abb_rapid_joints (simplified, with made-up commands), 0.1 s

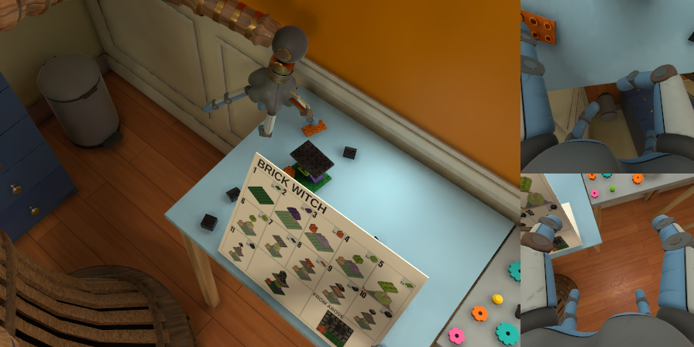R joints 26 16 0 122 19 -112 101, 645 -416 237, 49 9 -87, -36 -89 -29, 195, tips 0 -110 179, 109 0 179, 0 109 179, -109 0 179. L joints 54 69 -104 86 75 -88 115, 630 358 57, -24 5 -97, -20 -98 0, 52, tips 0 36 166, 144 0 159, 0 -36 166, -146 0 158. Torso joints 425. Base. Camera 460 -470 1198, 10 50 -86, 97 -22 -2
T_ROB_R: MoveAbsJ [25.6,16.0,-0.1,122.2,18.6,-112.3,101.2], v10, fine, tool0;
T_ROB_R: g_MoveTo 195.4;
T_ROB_R: Set_thumb [0.0,-109.6,178.9];
T_ROB_R: Set_index [109.4,0.0,179.0];
T_ROB_R: Set_middle [0.0,109.4,179.0];
T_ROB_R: Set_ring [-109.4,0.0,179.0];
T_ROB_L: MoveAbsJ [54.2,68.7,-104.0,86.3,74.7,-88.3,115.0], v10, fine, tool0;
T_ROB_L: g_MoveTo 52.0;
T_ROB_L: Set_thumb [0.0,35.8,166.0];
T_ROB_L: Set_index [144.0,0.1,159.5];
T_ROB_L: Set_middle [0.3,-35.8,166.0];
T_ROB_L: Set_ring [-145.5,0.0,157.6];
Set_torso [424.5];
Set_base [0.0,0.0,0.0];

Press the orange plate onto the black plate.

T_ROB_L: MoveAbsJ [53.8,67.9,-104.5,84.8,74.1,-87.4,114.3], v80, fine, tool0;
T_ROB_L: g_MoveTo 52.3;
T_ROB_L: Set_thumb [0.0,35.9,166.5];
T_ROB_L: Set_index [146.5,0.1,157.0];
T_ROB_L: Set_middle [0.3,-35.6,165.7];
T_ROB_L: Set_ring [-145.5,0.0,157.8];
Set_base [0.0,-0.1,0.0];
